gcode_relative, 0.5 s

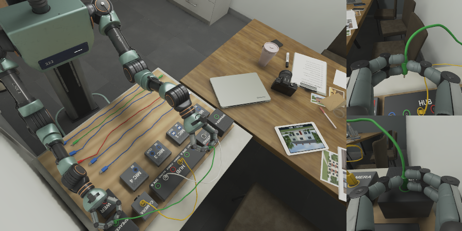R 836 -195 92, 98 15 -15, 16 -99 1, 4, tips 0 -11 130, 12 9 131, -12 12 131. L 864 221 238, 90 0 -43, 0 -100 0, 4, tips 0 12 130, 12 -7 131, -12 -9 131. Base. Camera 1004 -155 1006, -37 39 -84, 63 77 8

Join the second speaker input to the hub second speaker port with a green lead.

T1 G91 G1 X0.3 Y-0.2 Z1.9 A0.0 B0.0 C0.0 S19.3
T1 M100 (thumb) 0.0 -25.4 13.9
T1 M100 (index) 0.0 24.1 9.1
T1 M100 (middle) 0.0 22.2 8.3
T2 G91 G1 X0.0 Y0.0 Z0.0 A0.0 B0.0 C0.0 S0.3
